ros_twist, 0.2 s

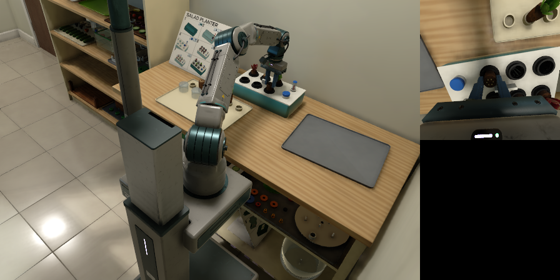R 702 151 122, 0 0 -100, 3 100 0, 28. Base. Camera -504 -473 906, 59 47 -66, 65 -76 4

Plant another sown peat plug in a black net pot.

twist: {linear: {x: -0.002, y: -0.003, z: -0.047}, angular: {x: 0.00, y: 0.00, z: 0.00}}
gripper: {position: 0.023}
cmd_vel: {linear: {x: 0.000, y: 0.000}, angular: {z: 0.00}}
